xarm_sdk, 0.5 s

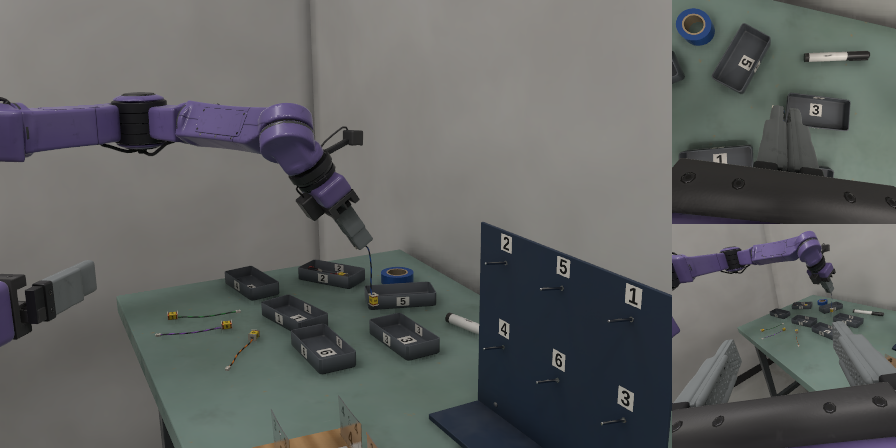R 507 -88 281, -15 99 -7, 99 15 3, 94. L 607 492 159, 38 39 -84, 71 -70 -1, 5. Camera 1020 -601 510, -37 89 -27, 93 37 -3
right.set_servo_cartesian([506.9, -88.3, 281.2, 160.0, -85.7, 118.6])
right.set_gripper_position(850)
left.set_servo_cartesian([606.9, 492.0, 158.8, -179.6, -33.1, 45.3])
left.set_gripper_position(43)

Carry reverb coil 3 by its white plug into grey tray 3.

right.set_servo_cartesian([506.5, -88.3, 281.4, 159.5, -85.7, 119.2])
left.set_servo_cartesian([642.7, 494.7, 158.0, -180.1, -34.5, 40.1])
left.set_gripper_position(0)
